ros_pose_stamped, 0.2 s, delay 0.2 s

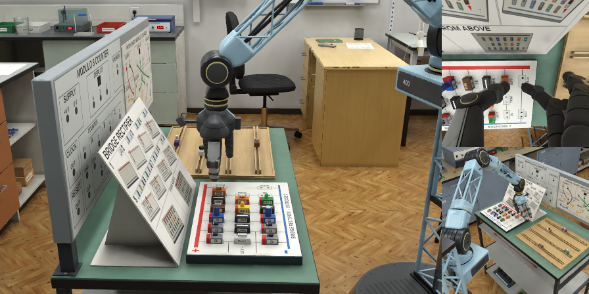R 818 87 88, 1 -4 -100, -32 -95 3, 22, tips 0 -23 174, 30 101 173, 0 22 177, -30 111 168. Camera 1095 1321 630, -22 -91 -35, -97 23 -1
pose: {position: {x: 0.8178, y: 0.0875, z: 0.0882}, orientation: {x: 0.986, y: -0.163, z: 0.008, w: 0.017}}
gripper: {position: 0.0222}
thumb: {thumb_x: 0.0000, thumb_y: -0.0233, thumb_z: 0.1743}
index: {index_x: 0.0303, index_y: 0.1007, index_z: 0.1731}
middle: {middle_x: 0.0000, middle_y: 0.0223, middle_z: 0.1770}
ring: {ring_x: -0.0303, ring_y: 0.1105, ring_z: 0.1684}

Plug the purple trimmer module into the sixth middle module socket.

pose: {position: {x: 0.8271, y: 0.0039, z: 0.1029}, orientation: {x: 0.953, y: -0.303, z: 0.004, w: 0.014}}
gripper: {position: 0.0452}
thumb: {thumb_x: 0.0000, thumb_y: -0.0357, thumb_z: 0.1760}
index: {index_x: 0.0303, index_y: 0.1238, index_z: 0.1576}
middle: {middle_x: 0.0000, middle_y: 0.0333, middle_z: 0.1780}
ring: {ring_x: -0.0303, ring_y: 0.1240, ring_z: 0.1571}
